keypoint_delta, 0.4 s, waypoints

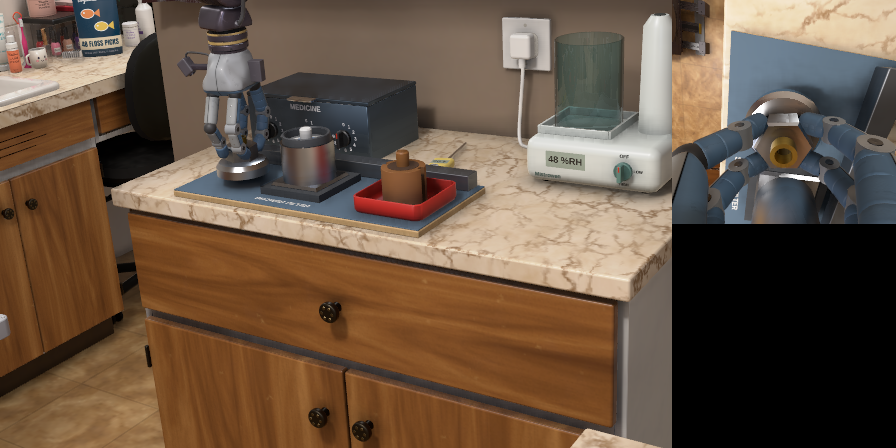R -182 447 1550, 0 100 1, 41 -1 91, 24, tips 19 -20 145, 18 20 145, -18 20 145, -18 -20 145. Camera 517, -3 35 94, 100 8 0

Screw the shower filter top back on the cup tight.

R526421490520500510477500487t499524489i500465482m500464481r500536481
